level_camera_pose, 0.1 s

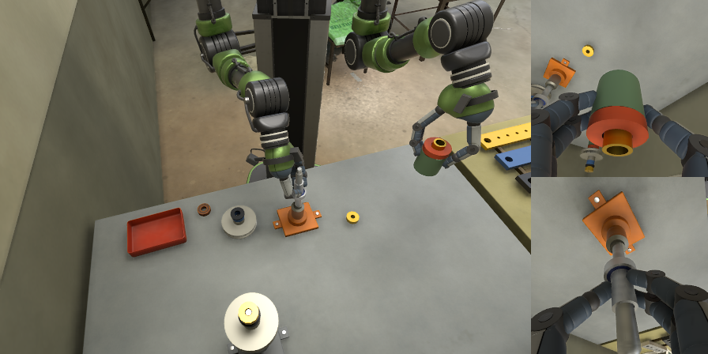R 45 616 452, 35 94 -3, 19 -4 98, 11, tips 0 -14 143, 12 15 145, -12 14 145. L 318 494 435, -26 92 -28, 74 0 -68, 40, tips 0 29 145, 12 -29 146, -12 -28 146. Base. Camera 776, -4 78 62, 100 6 0
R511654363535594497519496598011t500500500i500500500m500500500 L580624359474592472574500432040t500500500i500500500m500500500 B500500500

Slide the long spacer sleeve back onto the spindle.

R511661363535594497519496598000t500529483i500471485m500478489 L580623359474593472574500432025t500465485i500531487m500528490
